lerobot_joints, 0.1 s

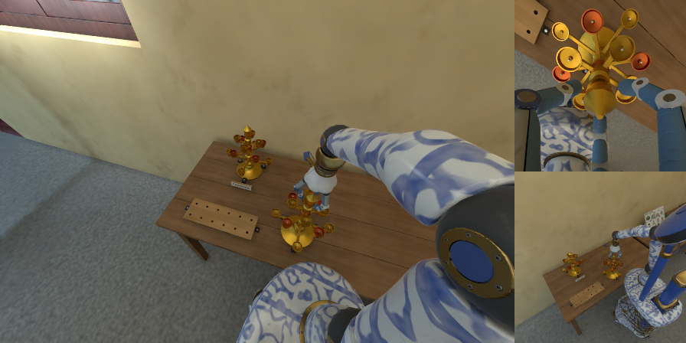R joints -38 5 -11 119 1 55 101, 376 161 297, 0 0 -100, 25 -97 0, 49, tips 0 -32 146, 28 16 147, -28 16 147. Torso joints 545. Base. Camera 8 185 827, 57 28 -78, 44 -90 0
{"j1.pos": -37.9, "j2.pos": 5.1, "j3.pos": -11.3, "j4.pos": 119.4, "j5.pos": 1.1, "j6.pos": 55.3, "j7.pos": 101.4, "grip.pos": 34, "thumb_x.pos": 0.0, "thumb_y.pos": -32.4, "thumb_z.pos": 146.3, "index_x.pos": 27.9, "index_y.pos": 16.0, "index_z.pos": 146.5, "middle_x.pos": -28.1, "middle_y.pos": 15.7, "middle_z.pos": 146.6, "t1.pos": 544.5, "forward.pos": 0.0, "left.pos": 0.0, "turn_left.pos": 0.0}

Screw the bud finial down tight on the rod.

{"j1.pos": -36.1, "j2.pos": 5.1, "j3.pos": -9.4, "j4.pos": 119.3, "j5.pos": 1.1, "j6.pos": 55.4, "j7.pos": 74.5, "grip.pos": 34, "thumb_x.pos": 0.0, "thumb_y.pos": -32.7, "thumb_z.pos": 146.3, "index_x.pos": 27.5, "index_y.pos": 15.9, "index_z.pos": 146.4, "middle_x.pos": -28.1, "middle_y.pos": 15.9, "middle_z.pos": 146.5, "t1.pos": 544.5, "forward.pos": 0.0, "left.pos": 0.1, "turn_left.pos": 0.0}
